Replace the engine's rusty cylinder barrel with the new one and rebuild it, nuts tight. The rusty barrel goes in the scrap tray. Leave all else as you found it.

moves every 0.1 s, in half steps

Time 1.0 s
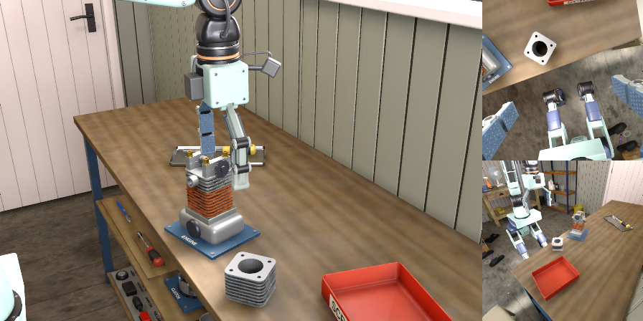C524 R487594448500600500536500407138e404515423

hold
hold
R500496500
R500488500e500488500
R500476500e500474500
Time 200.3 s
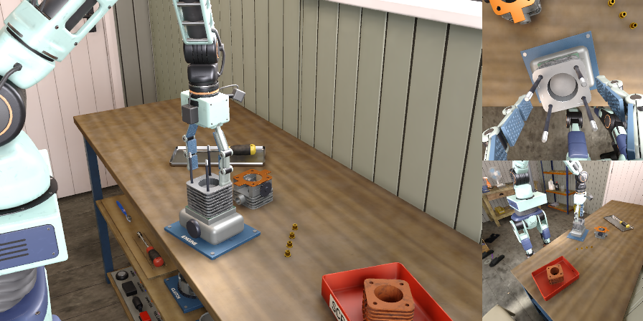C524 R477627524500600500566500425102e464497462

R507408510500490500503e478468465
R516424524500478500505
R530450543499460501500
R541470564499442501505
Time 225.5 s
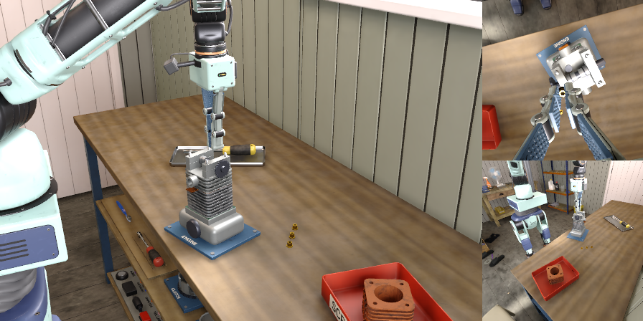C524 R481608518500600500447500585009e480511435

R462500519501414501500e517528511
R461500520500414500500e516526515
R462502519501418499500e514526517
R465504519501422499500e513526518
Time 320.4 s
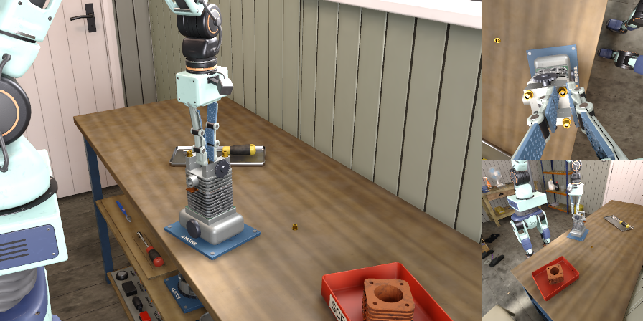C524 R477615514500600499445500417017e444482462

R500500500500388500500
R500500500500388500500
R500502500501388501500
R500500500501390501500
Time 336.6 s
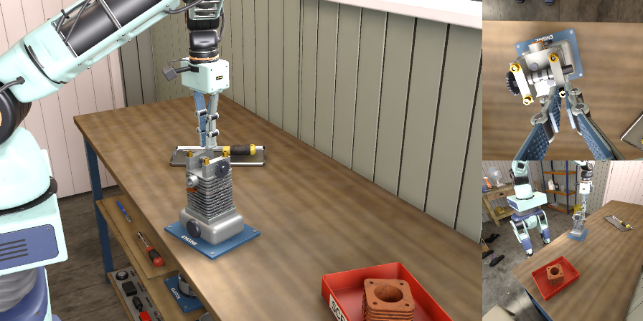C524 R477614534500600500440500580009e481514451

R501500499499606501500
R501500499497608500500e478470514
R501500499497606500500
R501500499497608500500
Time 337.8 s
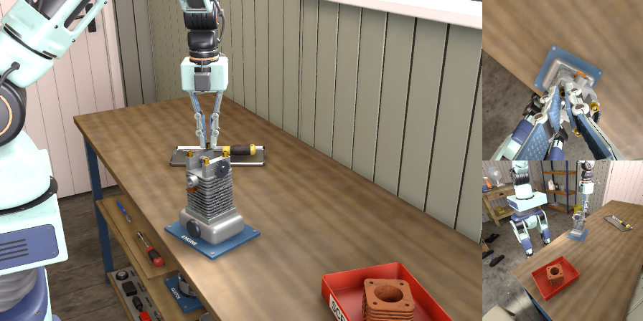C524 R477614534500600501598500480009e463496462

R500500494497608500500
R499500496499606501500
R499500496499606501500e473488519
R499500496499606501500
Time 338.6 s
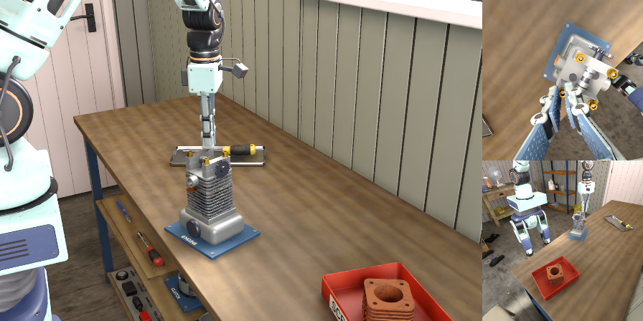C524 R478614534500600501477501403009e450489471

R499500499497608500500
R499500499499606501500
R499500499500606500500
R499500499499606499500
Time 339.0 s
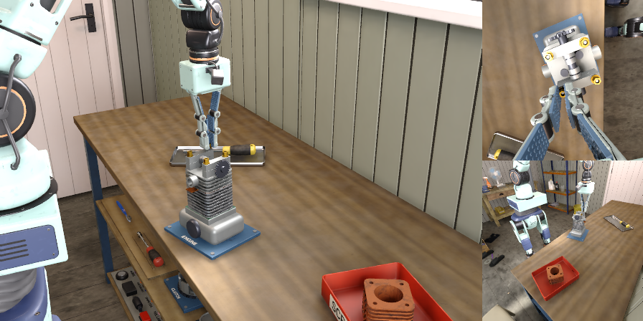C524 R478614534500600501414500449009e444488475

R499500499497606500500
R500500500499608501500
R500500500500598500500
R501500499499562499500
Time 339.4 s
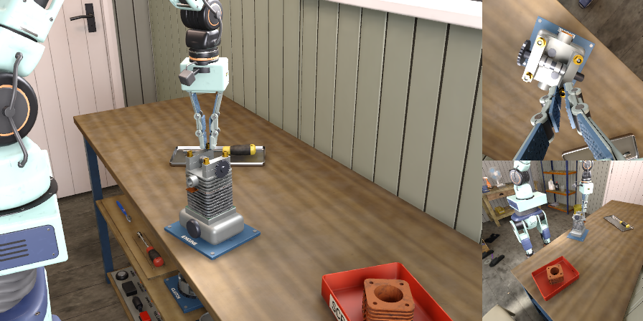C524 R477614534500600500402500521009e438488479

hold
hold
hold
R501500499500500500510
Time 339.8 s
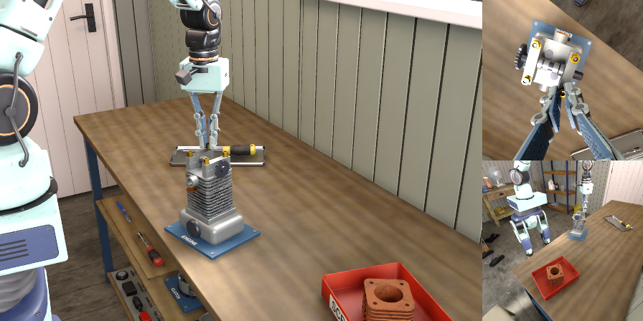C524 R477614534500600500403500525009e438488480

R501500499500500500508
hold
hold
R499500501500474500500e513500493
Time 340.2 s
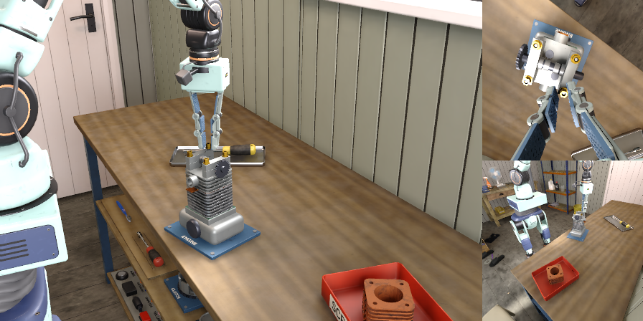C524 R477614534500600500403500522017e438488480

R500500500500430500500
R500500500500400500500
R500500500500390500500
R500500500500390500500
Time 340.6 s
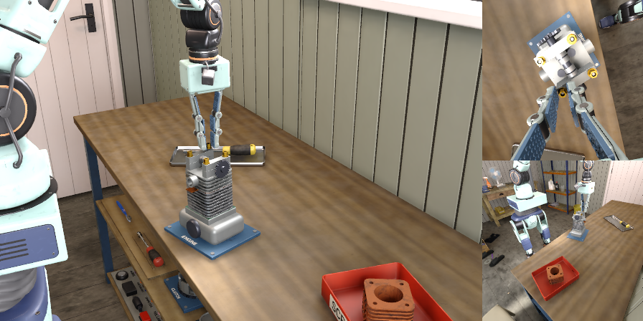C524 R478614534500600500413500452017e442488476

R500500500501388501500
R500500500501388501500e532506475
R500500500500390500500
R500500500500390500500
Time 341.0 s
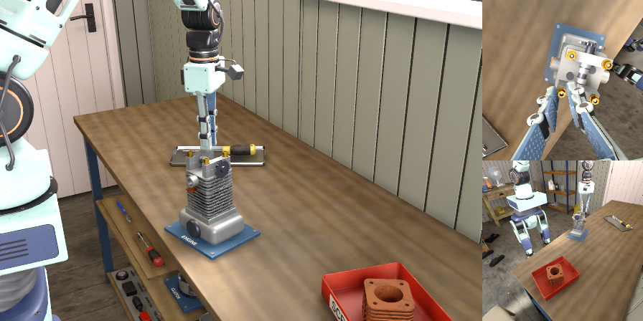C524 R477614534500600500478500403017e448489472

R499500501500388500500
R500500500501388501500
R500500500501390501500e534514474
R500500500501390499500
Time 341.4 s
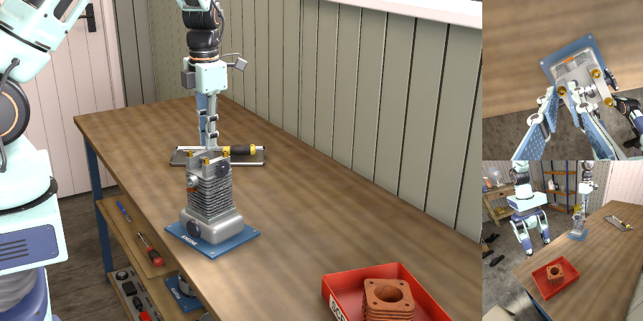C524 R478614534500600500558500418017e455491468

R500500500501388499500
R500500500500390500500
R500500500500390500500e536522477
R500500500500390500500
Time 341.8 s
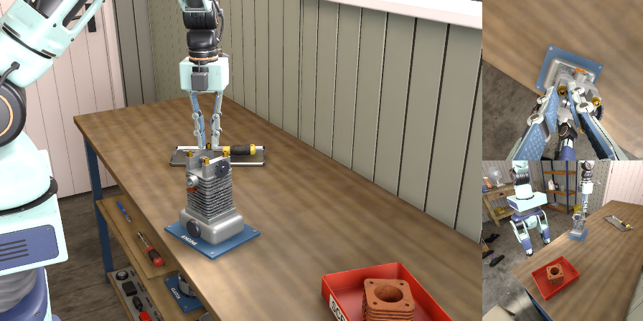C524 R477614534500600500599500488017e461495463

R500500500500390500500
R500500500500388500500
R500500500500388500500
R500500500500390500500e535530478
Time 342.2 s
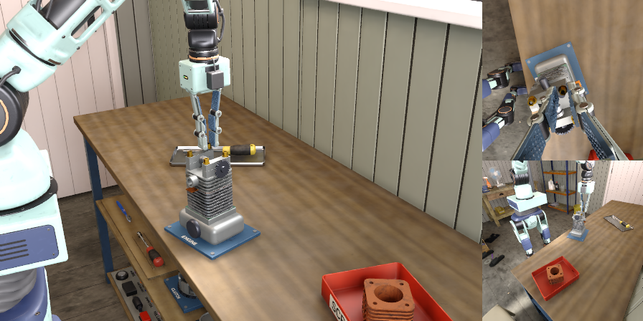C524 R477614534500600500575500566017e468500459

R500500500500390500500
R500502500501390501500
R500500500501388501500
R500500500501388499500
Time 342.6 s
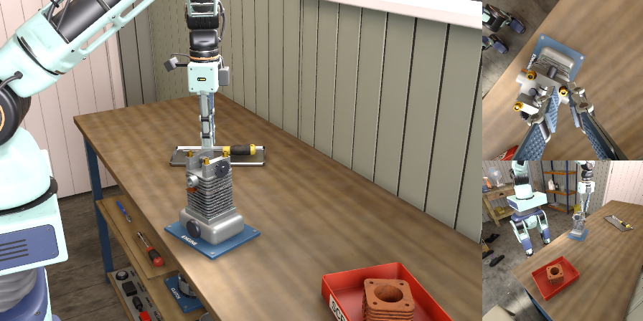C524 R478614534500600500501500600017e475507455

R500500500501390499500e527534484
R500500500500390500500
R501500501500390500500
R499500501501388499500e524536487
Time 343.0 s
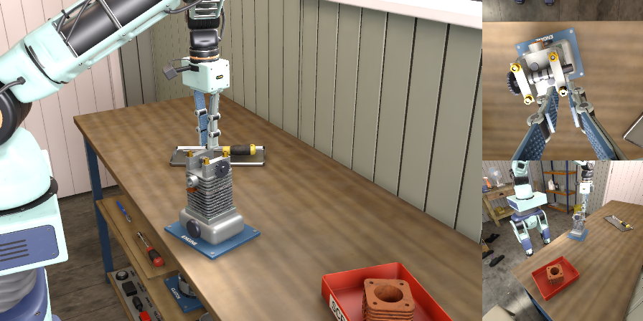C524 R477614534500600500427500568017e480514452

R500500500501388499500
R501502499500414500500
R500502500500458500500
hold
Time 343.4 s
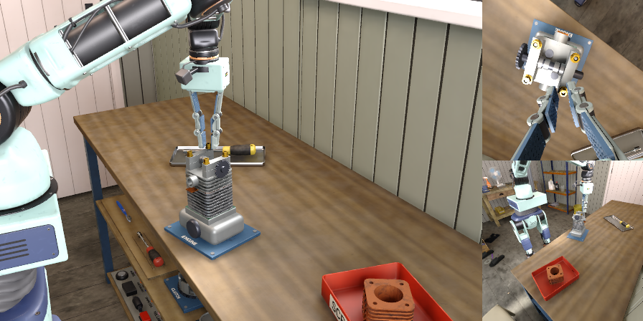C524 R477614534500600500403500524017e484519450

hold
R500500500500502500483
hold
hold
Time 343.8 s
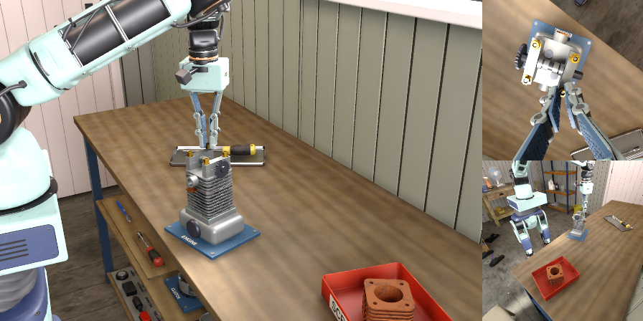C524 R477614534500600500403500525010e484519450

hold
hold
hold
R500500500500524500500
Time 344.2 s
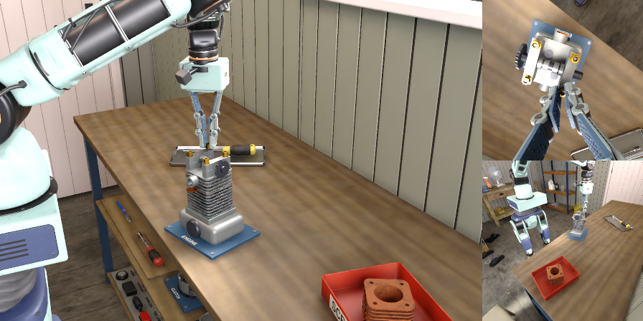C524 R477614534500600500404500527009e484519450

R500500500500570500500
R500500500499600501500e485474507
R500500500499608501500
R501500499499612501500
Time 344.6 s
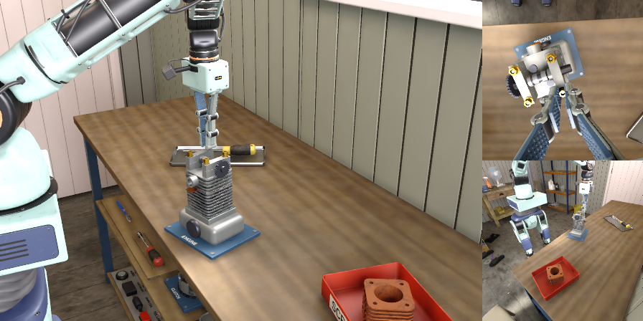C524 R477614534500600500446500584009e480514452

R501500499500612500500e478468512
R501500499499610499500
R501500499497612500500
R501500499497612500500
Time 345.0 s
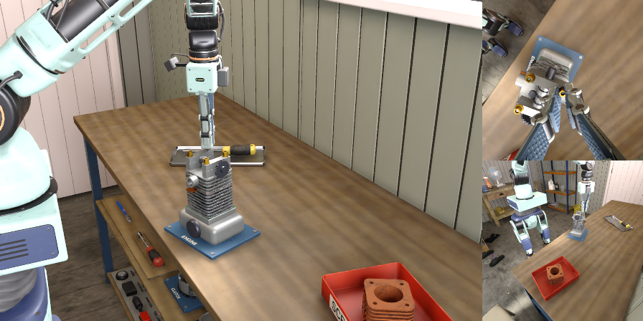C524 R477614534500600500527500596009e475506455

R501500499497612500500e472472517
R501500499497612500500
R503500497499612501500
R501500496499612501500
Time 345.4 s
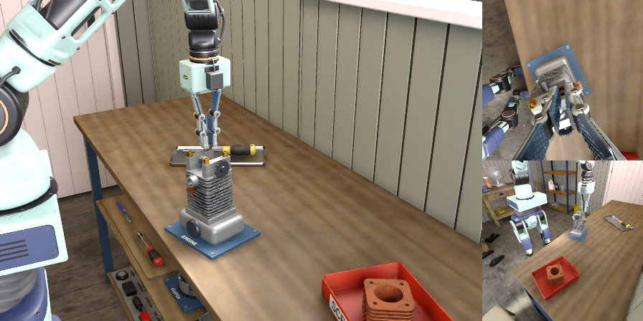C524 R477614534499600501590500545009e468500458

R500500497497610500500e471476522
R500500497497612500500
R500500497497610500500
R500500497497610500500
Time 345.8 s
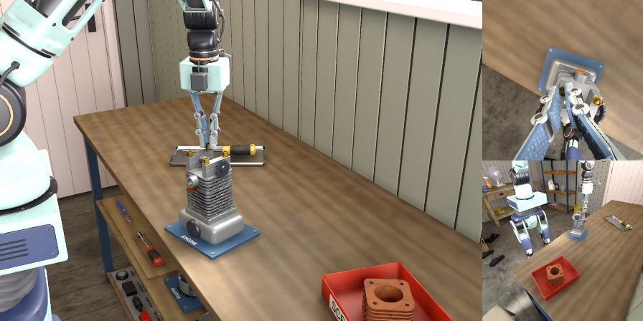C524 R478614534500600501593500463009e461495463

R500502497497612500500e472484520
R500502497499610501500
R500502497499610501500
R500502497499612501500
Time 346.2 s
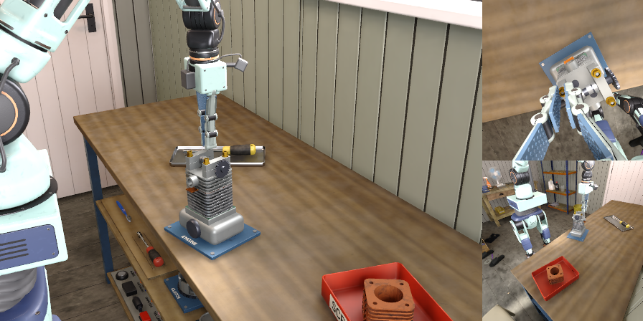C524 R478614534500600501535501406009e455491467

R500502497497612500500
R499502499497610500500
R499502499499610501500e476494519
R499502499499610501500
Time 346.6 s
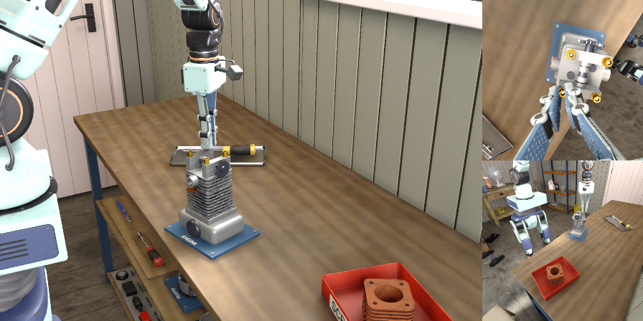C524 R478614534500600500453500412009e448489472

R499502499499612501500
R499502499497610500500
R500502500497610500500
R500502500500612500500e478498517
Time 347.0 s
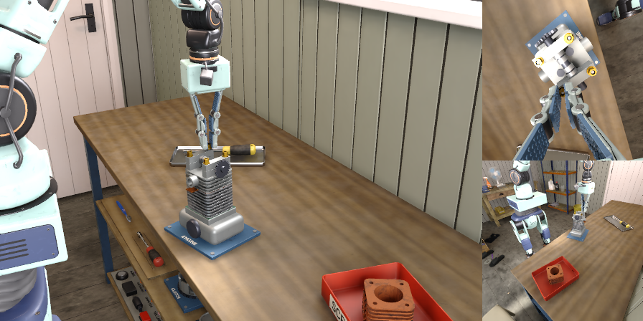C524 R477614534500600500403500475009e442488477

R500502500499610499500
R500502500499586499510
R501502499500542500508
R501502499500510500500
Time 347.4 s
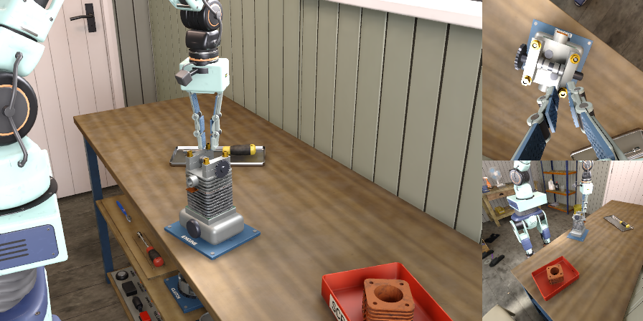C524 R477615534500600500403500525017e438488479

hold
hold
R500500503500500500500
hold
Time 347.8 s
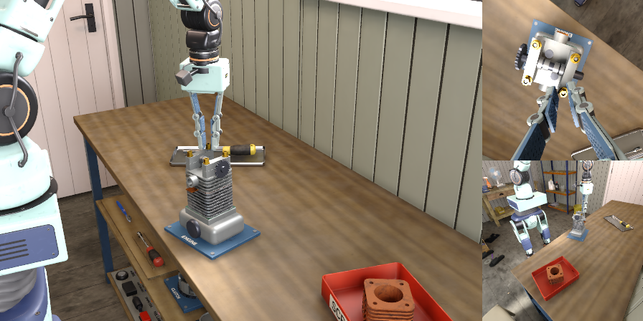C524 R478615534500600500403500525017e439488479

hold
hold
R500500500500454500500
R500500500500406500500
R501500499500390500500
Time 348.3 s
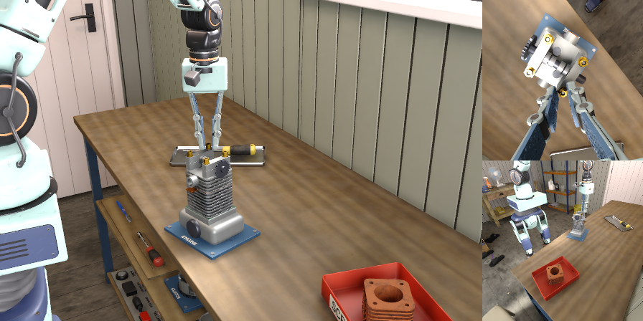C524 R477615534500600500400500491017e441488478

R500500500500390500500e528502477
R500500500500388500500
R499500499500388500500
R500500500501390501500
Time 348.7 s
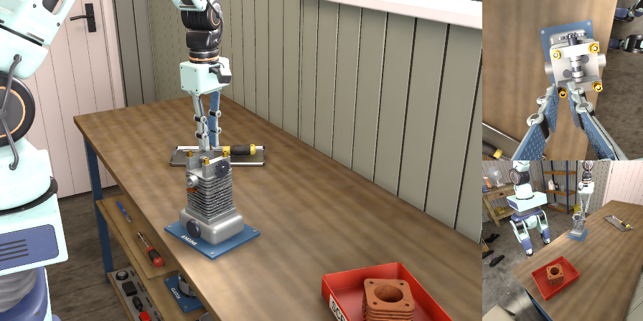C524 R478614534500600500440500420017e446489474

R500500500501390501500
R500500500500388500500e532510475
R500500500500388500500
R500500500501390501500
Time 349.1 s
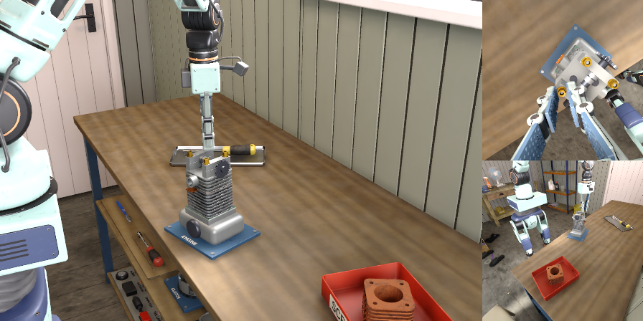C524 R477615534500600500519499402017e453491469

R500500500501390501500
R500500500501388499500
R500500500501390499500
R500500500500388500500e535520478
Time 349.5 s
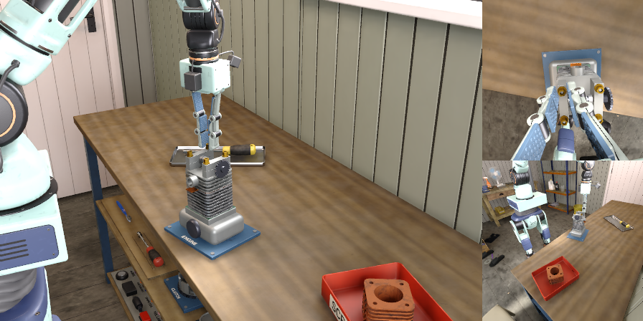C524 R478614534500600500586500448017e459493465

R500500500500390500500
R500500500500390500500
R499500501500390500500
R500500500500390500500e535528478
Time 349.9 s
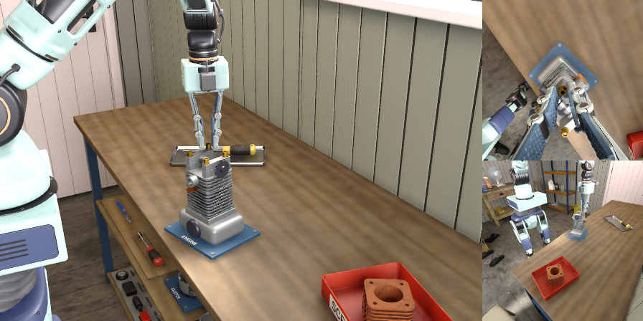C524 R477614534500600500596500529017e466498460

R500500500500390500500
R500500500501388501500
R500500500501388501500
R500500500501388499500e529532481
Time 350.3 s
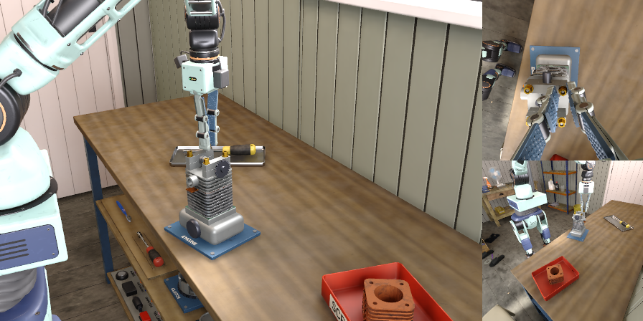C524 R478614534499600500542500591017e473504456

R500500500501388499500
R500502500500390500500
R500502500500390500500
R500500500501390499500e525536485
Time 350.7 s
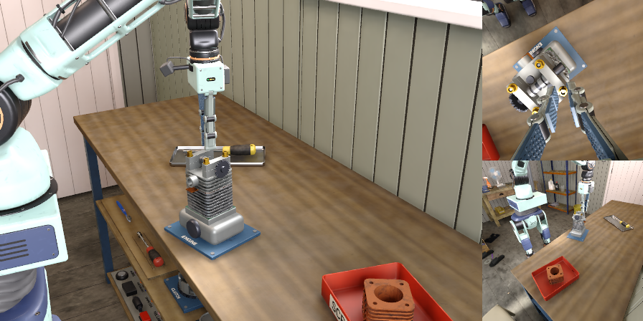C524 R478614534500600500461500592017e479511453

R499500499501388499500
R499500499500388500500
R500500500500396500500
R501500501500436500500
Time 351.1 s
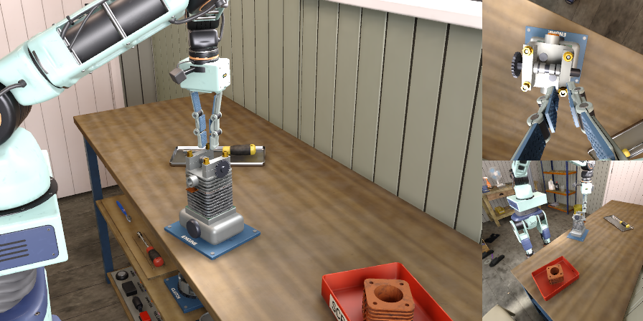C524 R477614534500600500406500534017e483518450

R500500500500478500500
hold
R500500500500500500483
hold
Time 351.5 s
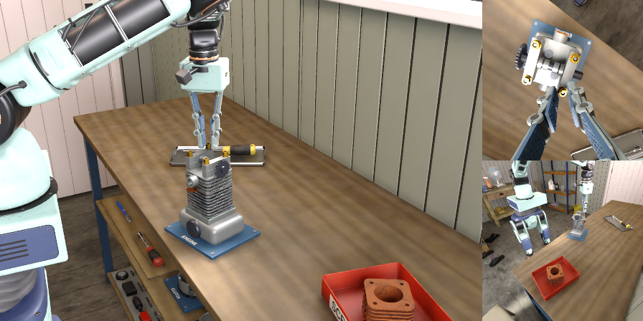C524 R477614534500600500403500525017e483519450

hold
hold
hold
hold
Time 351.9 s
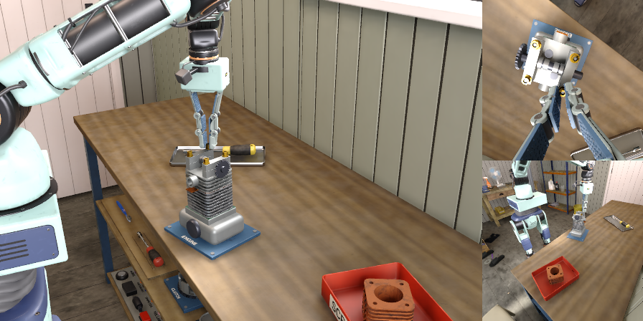C524 R477614534500600500403500525009e483519450

R500500500500508500500e503504497
R500500500500546500500e497494500
R500500500500588500500
R500500500500608500500
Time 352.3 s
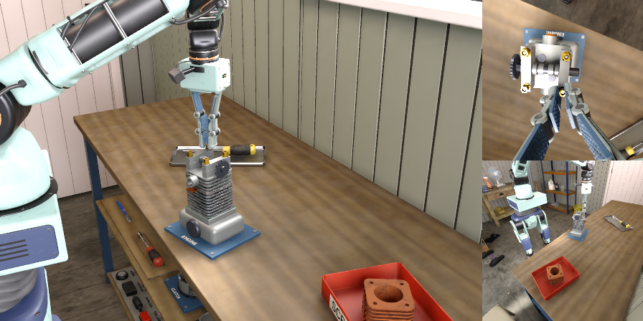C524 R477614534500600500417500555009e482517451

R501502499499612501500
R501502499499612501500e480470512
R501502499499612501500
R501502499497610500500
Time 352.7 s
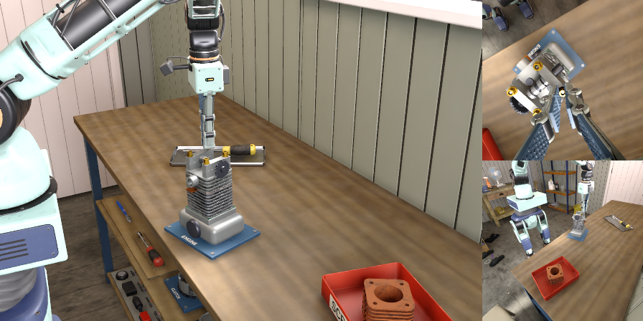C524 R477614534499600501486499599009e477509453

R501502499497612500500e473470519
R501502499497612500500
R501502499497612500500
R501502499497612500500e471472519
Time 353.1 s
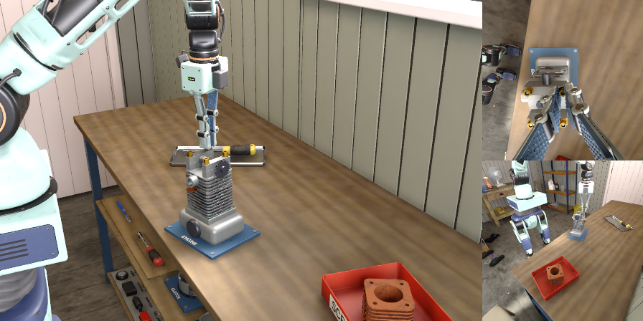C524 R477614534500600501564500577009e471502457

R501502499497612500500
R500502497497612500500
R500502497497612500500
R500502497497612500500e471480522
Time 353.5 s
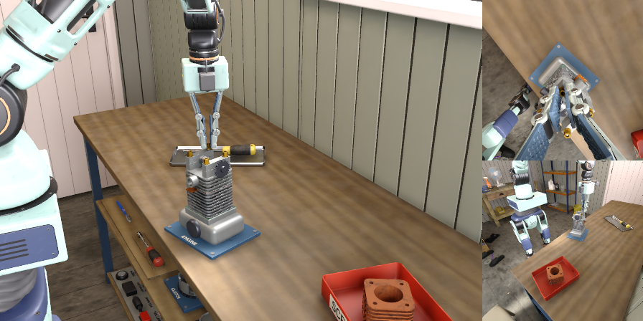C524 R477614534500600501600500504009e464497461

R500502497499612501500
R500502497499612501500
R500502497497612500500
R500502497497610500500
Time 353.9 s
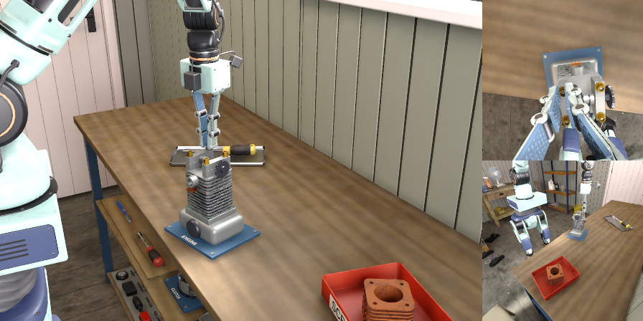C524 R478614534500600501569500428009e457493466

R500502497499610501500e473488522
R500502497499612501500
R500502497497612500500
R499502499497610500500
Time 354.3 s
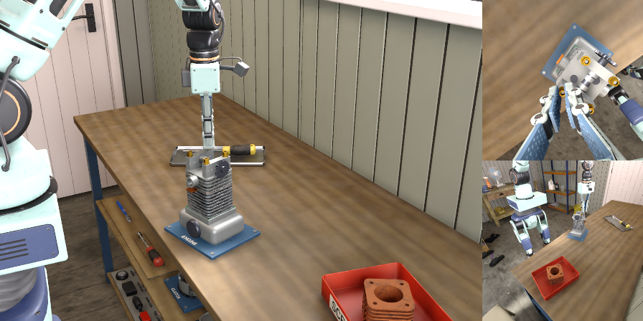C524 R478614534500600501493501400009e451490471

R499504499497610500500e476494519
R499504499499610501500
R499504499499612501500
R499504499497612500500
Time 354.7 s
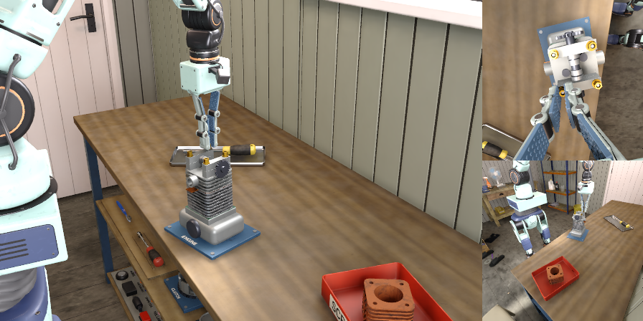C524 R478614534500600501421500438009e445488474

R500504500497612500500
R500504500499612499500
R501504499499604499510
R501504499499566499508e490502510
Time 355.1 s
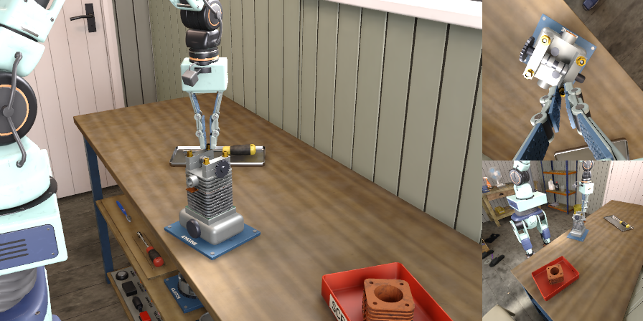C524 R477614534500600500401500516012e439488479

hold
R500500500500502500500
hold
hold
hold
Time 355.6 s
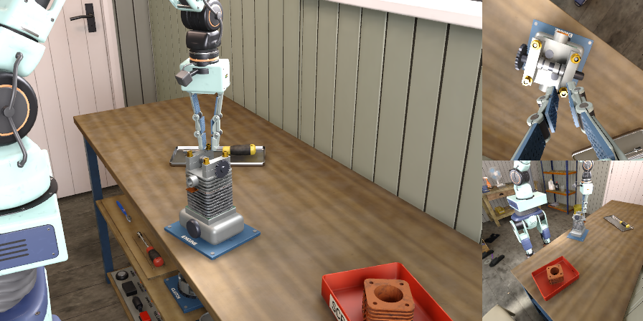C524 R478615534500600500403500525017e439488479

hold
hold
R500500500500454500500
R500500500500408500500
R500500500500390500500
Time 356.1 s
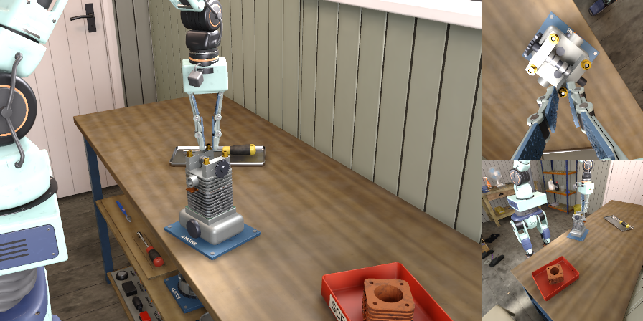C524 R477615534500600500402500481017e441488478

R500500500500388500500
R500500500500390500500
R500500500501388501500
R500500500501390501500e532508475
